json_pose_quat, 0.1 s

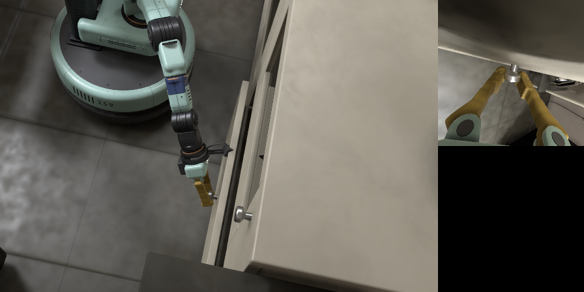R 337 -453 245, 41 -49 -77, -1 -85 53, 19. Camera 305 -928 1549, 2 43 -90, 98 18 11
{"arm": {"position": [0.337, -0.453, 0.245], "rotation": [0.272, 0.939, 0.055, 0.204], "gripper": 0.019}}

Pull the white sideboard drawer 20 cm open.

{"arm": {"position": [0.283, -0.453, 0.247], "rotation": [0.271, 0.940, 0.053, 0.200], "gripper": 0.000}}
